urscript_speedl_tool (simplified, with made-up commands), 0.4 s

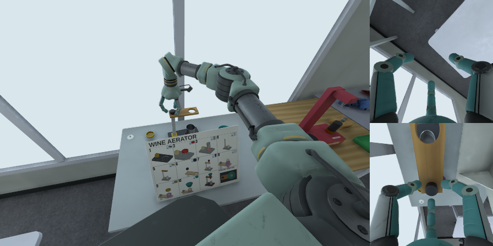R -63 471 589, -1 100 0, -35 0 -94, 46, tips 0 -31 146, 27 15 146, -27 15 146. L -664 412 78, 0 100 1, -7 1 -100, 81, tips 0 48 146, 42 -24 147, -42 -25 147. Base. Head -29 44. Camera 689, 0 69 72, 100 0 0

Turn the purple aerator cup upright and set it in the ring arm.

right: speedl(in_tool([-0.003, 0.007, -0.040, 0.00, 0.00, 0.00]), a=5)
right: rq_move(145)
right: set_thumb([0.000, -0.017, 0.003])
right: set_index([0.014, 0.009, 0.000])
right: set_middle([-0.014, 0.010, 0.003])
left: speedl(in_tool([0.000, 0.000, 0.000, 0.00, 0.00, 0.00]), a=5)
left: rq_move(108)
left: set_thumb([0.000, 0.000, 0.000])
left: set_index([0.000, 0.000, 0.000])
left: set_middle([0.000, 0.000, 0.000])
set_base([0.000, 0.000, 0.000])
set_head([0.00, 0.00])
